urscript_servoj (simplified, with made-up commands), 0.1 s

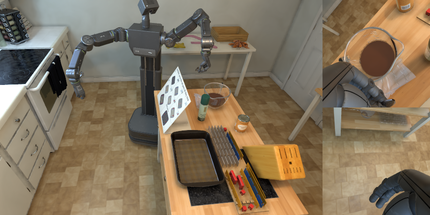R joints 95 42 -127 55 -60 62 124, 571 -394 950, -27 -44 -85, 43 74 -52, 30, tips 13 18 105, 20 60 105, 5 61 105, -8 34 55, -18 33 50. L joints -8 136 -12 90 133 -74 96, 424 483 1204, 12 -52 -85, 21 -82 53, 0, tips 12 -33 104, 19 -40 104, 5 -43 105, -9 -36 47, -18 -36 43. Torso joints 801. Base. Camera 1678 447 1894, -75 -14 -64, -20 98 3
right: servoj([1.6554, 0.7296, -2.2238, 0.9560, -1.0470, 1.0850, 2.1701])
right: rq_move(161)
right: set_thumb([0.013, 0.018, 0.105])
right: set_index([0.020, 0.060, 0.105])
right: set_middle([0.005, 0.061, 0.105])
right: set_ring([-0.008, 0.034, 0.055])
right: set_little([-0.018, 0.033, 0.050])
left: servoj([-0.1475, 2.3741, -0.2128, 1.5763, 2.3202, -1.2937, 1.6807])
left: rq_move(255)
left: set_thumb([0.012, -0.033, 0.104])
left: set_index([0.019, -0.040, 0.104])
left: set_middle([0.005, -0.043, 0.105])
left: set_ring([-0.009, -0.036, 0.047])
left: set_little([-0.018, -0.036, 0.043])
set_torso([0.801])
set_base([0.000, 0.000, 0.0000])

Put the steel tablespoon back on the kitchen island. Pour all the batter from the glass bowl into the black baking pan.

right: servoj([1.6586, 0.7310, -2.2242, 0.9585, -1.0472, 1.0872, 2.1713])
right: rq_move(160)
right: set_middle([0.005, 0.060, 0.106])
right: set_ring([-0.008, 0.033, 0.055])
left: servoj([-0.3517, 2.3802, -0.1319, 1.5123, 2.3830, -1.3570, 1.6814])
left: set_thumb([0.020, -0.068, 0.081])
left: set_index([0.013, -0.020, 0.092])
left: set_middle([0.003, -0.026, 0.093])
left: set_ring([-0.009, -0.036, 0.046])
set_torso([0.800])
set_base([0.000, 0.000, 0.0001])
